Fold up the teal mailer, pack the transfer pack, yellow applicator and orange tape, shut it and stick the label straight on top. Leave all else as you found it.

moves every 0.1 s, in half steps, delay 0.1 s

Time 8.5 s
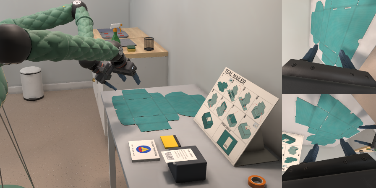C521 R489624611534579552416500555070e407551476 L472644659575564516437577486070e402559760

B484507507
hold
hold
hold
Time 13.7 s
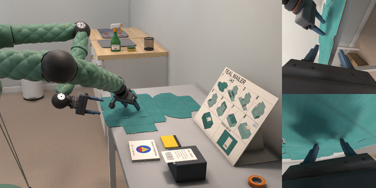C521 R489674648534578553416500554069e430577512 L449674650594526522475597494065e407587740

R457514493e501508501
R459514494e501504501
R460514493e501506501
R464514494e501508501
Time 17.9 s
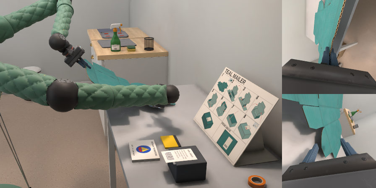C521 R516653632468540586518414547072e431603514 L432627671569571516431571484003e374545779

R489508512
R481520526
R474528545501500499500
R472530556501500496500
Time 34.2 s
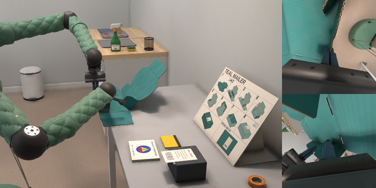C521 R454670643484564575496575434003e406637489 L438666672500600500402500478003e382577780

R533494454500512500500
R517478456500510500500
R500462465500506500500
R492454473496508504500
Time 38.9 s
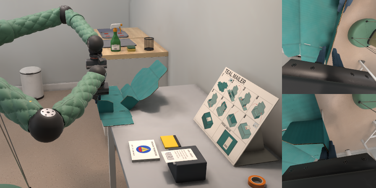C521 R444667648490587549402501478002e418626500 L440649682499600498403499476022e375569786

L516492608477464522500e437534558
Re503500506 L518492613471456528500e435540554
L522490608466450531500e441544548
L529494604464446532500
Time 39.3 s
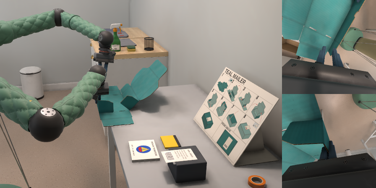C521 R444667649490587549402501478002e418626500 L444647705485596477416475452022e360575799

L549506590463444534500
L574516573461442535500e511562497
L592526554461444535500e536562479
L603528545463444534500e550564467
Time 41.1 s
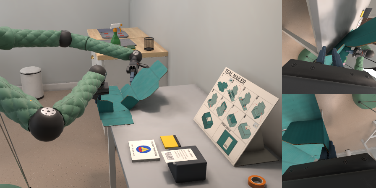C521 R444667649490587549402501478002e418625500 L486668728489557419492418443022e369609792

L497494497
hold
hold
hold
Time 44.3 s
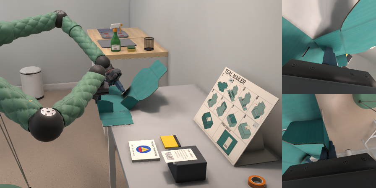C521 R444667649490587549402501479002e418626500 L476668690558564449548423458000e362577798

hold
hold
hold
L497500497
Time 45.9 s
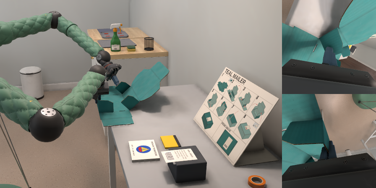C521 R444667649490587549402501478002e419626500 L468663699545565438538424448000e351580805

L436490580499506499500e414538545
L419498589500506500500e397540548
L412490579500506500500e399530540
L395498550500508500500e402520534
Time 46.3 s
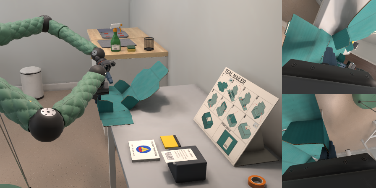C521 R443667649490587549402501478002e419626500 L454662716542564436535423446000e332588815

L383504519500508500500e407516528
L378506492500508500500e420510521
L383508475500506500500e431506515
L405510460500506500500
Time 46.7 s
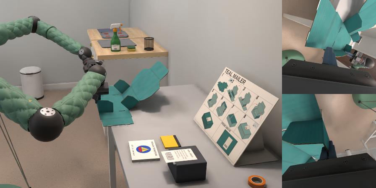C521 R443667649490587549402501478002e418626500 L429663720539564434532423444000e309590822

L440516449500506503500
L487524430
L522526422500504500500e594502482
L534520438e591500479
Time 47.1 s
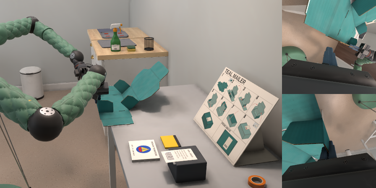C521 R443667649490587549402501478002e418626500 L420667708536564433531423444000e307591823

L534510469500502500500e567502481
L541502500500506500500
L556496514500510500500
L568494506500512500500
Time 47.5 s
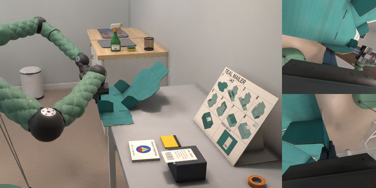C521 R444667649490587549402501478002e419626500 L430670704534564431528423442000e320591820

L572494485500514500500
L564496461501516499500e587516466
L551496440501518499500
L528496427501518499500
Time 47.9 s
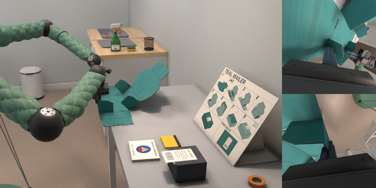C521 R444667649490587549402501479002e418626500 L444670699525564428521423439000e333595815

L505496425500516500500
L487496435500512500500e549508474
L480496454500508500500e533504482
L487496476e517506491
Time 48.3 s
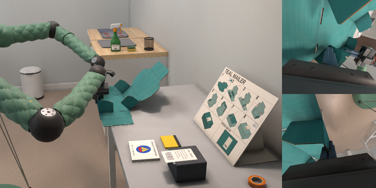C521 R444667649490587549402501478002e419626500 L444670685517565426515424437000e346597809

Le507512496
L497498500
hold
L497498500499500499540
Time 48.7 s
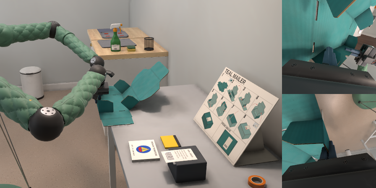C521 R443667649490587549402501478002e418625500 L443670683517564425514424437000e347597808

L504496507499498499540
L513496521500498500540
L515496539500494500536e494502503
L510496556501488499500
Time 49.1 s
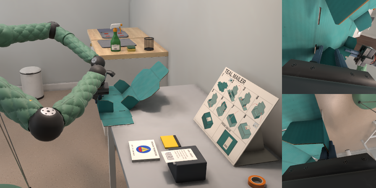C521 R444667649490587548402501478002e419625500 L445669686518564425515423438047e346598809

L499496568503488500500
L491482565
L485468571
L479454563
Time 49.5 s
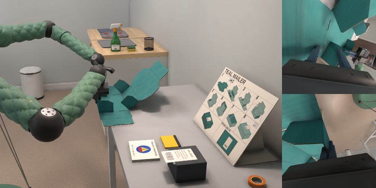C521 R444667649489587549402501478003e419626500 L445667699522564426519423439055e338597813

L485450551507508496500e473486511
L497452535512522487500e500482500
L513456512519540480500e535486486
L527454503529556472500e557484477
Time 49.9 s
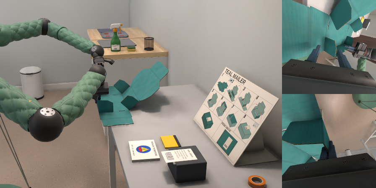C521 R443667649490587549402501478002e418626500 L443657709519567428507426433055e330593816

L530456495532564469500e575474467
L529456492533564468500
L532462489534566466500
L534470488533566468500
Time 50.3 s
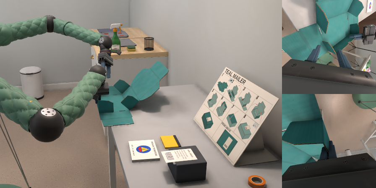C521 R444667649489587549402500478002e419626500 L450649709505580440458447426055e341587811

L538482486532564469500e579480454
L542492482532564467500e575476452
L547502479533564465500e576480448
L549512477533562468500e571488448
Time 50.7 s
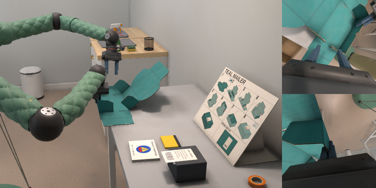C521 R444667649490587549402501478002e418625500 L459646705501591459417478449055e355582803

L543508480526550475500
L532508483516534483500
L520504491510518490500
L506500497504508496500
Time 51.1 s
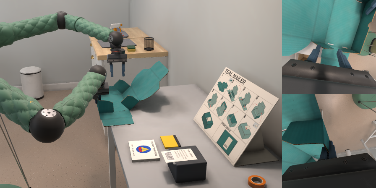C521 R444667649489587549402500478002e419626500 L468649701505596474403499477055e366579795

hold
hold
L497510500
L497522500
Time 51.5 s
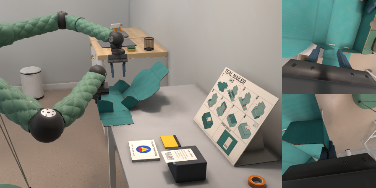C521 R444667649490587549402501478002e419626500 L468649701506597475402500478055e367579794

L494526500
L487518499
L476512496
L469504495e497502503
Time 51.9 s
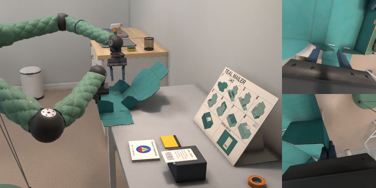C521 R444667649489587549402500478002e419626500 L467654701506597475402500478055e367582794

L464506494500498500500
L466510493
L466512493
L466516493
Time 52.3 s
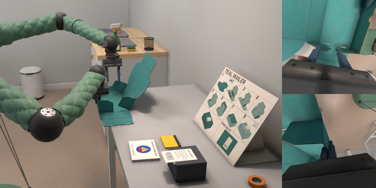C521 R443667649490587549402501478002e418626500 L460655700507597475403501478055e364581797

L466520493
L469522492
L478520488
L488518481
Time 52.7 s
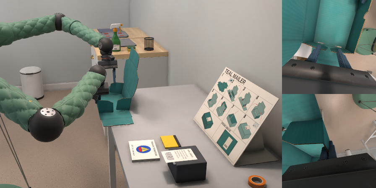C521 R443667649490587549402501478002e419626500 L454657698507597475403501478054e361582799

L495520476e526510481
L498524476e528510479
L498526484
L496524493
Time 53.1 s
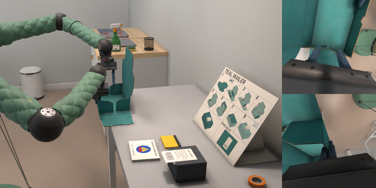C521 R444667649489587549402500478002e419626500 L454658694507596475403501478052e363582797

hold
hold
R497496500500500500540
R497496500500500500540
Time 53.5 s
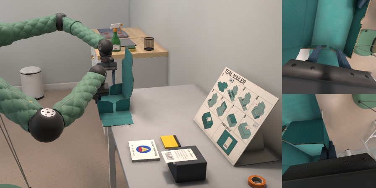C521 R444667649489587549402500478002e419626500 L454658694507596474403501478052e364582797

R499496499500500500539
hold
hold
R499496501
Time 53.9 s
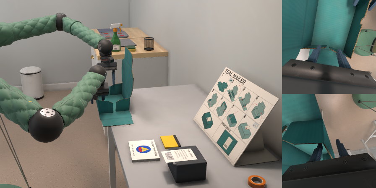C521 R444667648489587549402500479044e419626500 L454658694507596474403501478052e364582797

R499494499
R500476489
R504454476
R506446473498496496500
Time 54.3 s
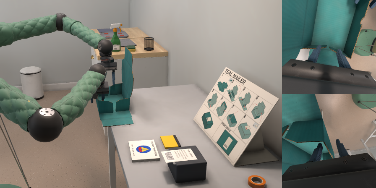C521 R444664647489587549402500479044e418625499 L454658694507596474403501478052e364582797

R505456477496488493500
R508464480487472482500
R515470481479454469500
R522476482475442460500
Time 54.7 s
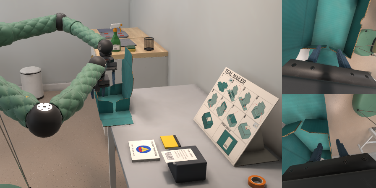C521 R446655642492590542407508464044e419620497 L454658693507596474403501478052e364582797

R526484484472438457500e529458533
R526490486470438456500e528460532
R527494489472438457500e524466530
R527498489472438457500e518474522
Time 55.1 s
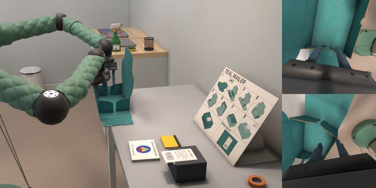C521 R451653638507597522437522425044e424611502 L454658693507596474403501478052e364582797

R528498491473438456500e513474518
R529502489473438456500
R529504489472438457500
R522514491473442458500
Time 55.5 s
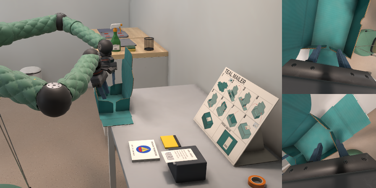C521 R458653636531595511485516402044e426604505 L454658693507596474403501478052e364582797

R515524495476446464500
R513534501484462474500
R514538505491482486500
R519546509
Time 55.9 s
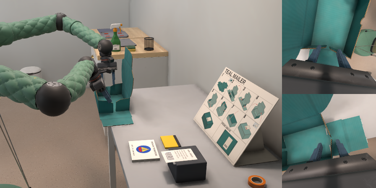C521 R462659635548587511520501402044e426603504 L454658693507596474403501478052e364582797

R527552512
R529552510
R523544508
R513526507
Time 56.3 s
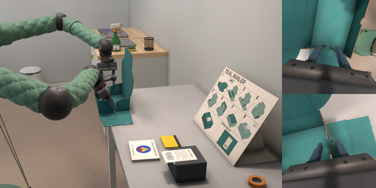C521 R468670637549587510521500402044e427608507 L454658693507596474403501478052e364582797

hold
hold
hold
hold
hold
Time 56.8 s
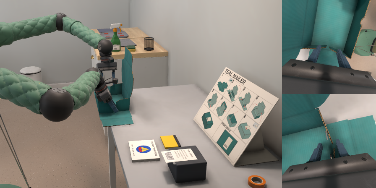C521 R469673638549587510521500402044e427610508 L454658693507596474403501478052e364582797

hold
R500496500
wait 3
R499498499500498500460
R500498500500498500460
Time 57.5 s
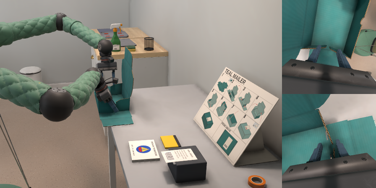C521 R469673638549587511521500402044e427610508 L454658693507596474403501478052e364582797

R499498501500500500461
hold
hold
hold
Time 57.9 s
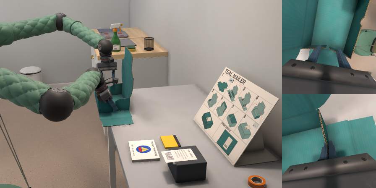C521 R469673638549587511521500402003e427610508 L454658693507596474403501478052e364582797

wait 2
L494504500501500501460
L494486503501498501460
L493474516497494503460
L494466533492484506500
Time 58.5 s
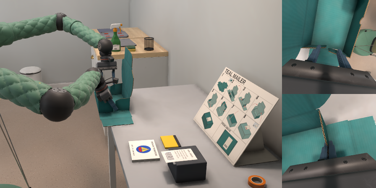C521 R469673638549587511522500402002e427610508 L453657694506596474403500477042e363582797

L492466558483468512468
L485468580476452516500e433512544
Re503498506 L474480583472442521500e421518546
L467492573471440522500e422524545
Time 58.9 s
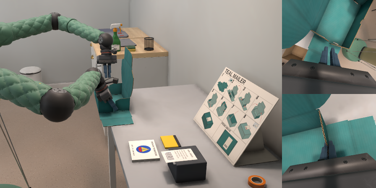C521 R469673638549587511522500402002e427610508 L451651708506593463413486452000e352582805

L459504561469440521500e419526542
L451516552469440521500
L448518544469440521500
L446520540471440522500
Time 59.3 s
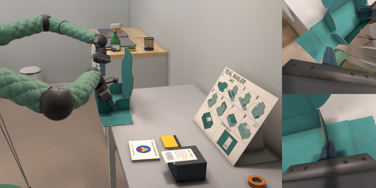C521 R469673638549587511522500402002e427609507 L442652721512584447446461426000e332587815

L446522537472440521500
L447522538471442519500e413520522
L447526538469442521500e414516518
L450534538469440521500e420518512
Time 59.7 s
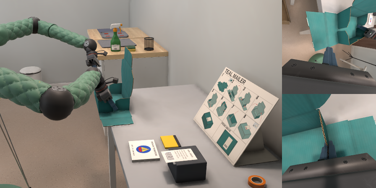C521 R469672638549587511522500402002e427609508 L431658730526574438489438422000e310592822

L459554535472440521500e435520508
L471570531472442521500e455520504
L489574517476454516500e484520502
L503566503485468510500e516518498
